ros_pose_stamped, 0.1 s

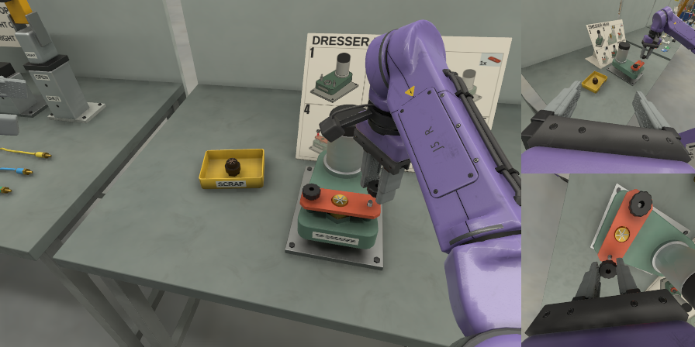R 466 -470 1010, 0 -1 -100, 86 51 0, 31. L 427 70 1171, 48 -79 -38, -87 -50 -5, 94. Base. Camera 68 -367 1391, 73 16 -67, 15 -99 -7
right_pose: {position: {x: 0.4660, y: -0.4704, z: 1.0097}, orientation: {x: 0.496, y: 0.868, z: -0.004, w: 0.003}}
right_gripper: {position: 0.0309}
left_pose: {position: {x: 0.4271, y: 0.0704, z: 1.1709}, orientation: {x: 0.713, y: -0.428, z: 0.491, w: 0.260}}
left_gripper: {position: 0.0940}
base: {forward: 0.0000, left: 0.0000, turn_left: 0.000}

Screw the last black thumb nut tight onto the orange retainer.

right_pose: {position: {x: 0.4675, y: -0.4657, z: 0.9985}, orientation: {x: 0.475, y: 0.880, z: -0.003, w: 0.002}}
right_gripper: {position: 0.0250}
left_pose: {position: {x: 0.4270, y: 0.0699, z: 1.1711}, orientation: {x: 0.713, y: -0.428, z: 0.491, w: 0.260}}
